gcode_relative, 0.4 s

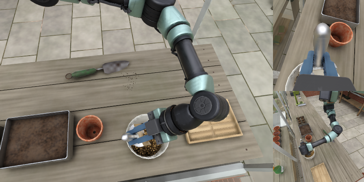R 451 -143 215, -45 -48 -76, -79 61 8, 17. Camera 504 -207 693, -25 36 -90, 80 60 2

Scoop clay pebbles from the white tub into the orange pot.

G91 G1 X15.6 Y21.7 Z-20.0 A-12.5 B6.3 C6.0 S0.0
